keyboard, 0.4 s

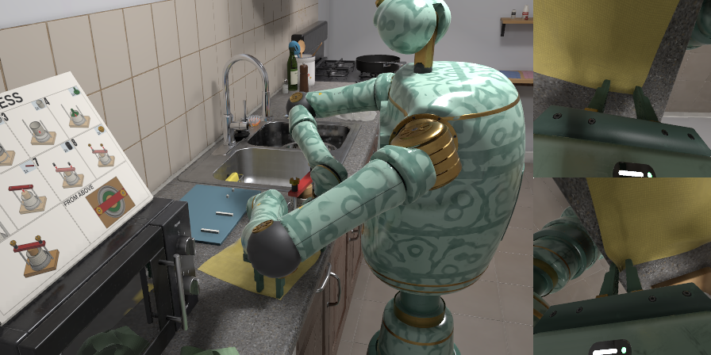R 114 706 1191, -11 99 6, -85 -12 50, 14. L -19 712 1008, -1 100 0, 87 1 -50, 42. Base. Camera 726, -1 39 92, 100 4 0

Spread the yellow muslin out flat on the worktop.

R> d7 s4 z7
